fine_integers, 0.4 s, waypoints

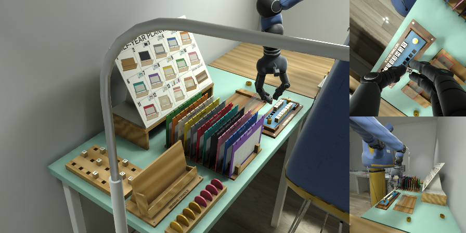R 496 -417 112, -9 -11 -99, 76 63 -14, 6, tips 0 -15 176, 15 13 177, -15 14 178. Base. Camera -74 765 856, 56 -61 -56, -74 -67 0
49601,-41684,11192,-13200,-28060,2142,594,0,-1485,17608,1517,1321,17704,-1517,1398,17799,0,0,0

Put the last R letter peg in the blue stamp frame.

48901,-44052,7572,-16653,-25981,2249,0,0,-1157,17498,1517,1188,17653,-1517,916,17614,3,1,-4
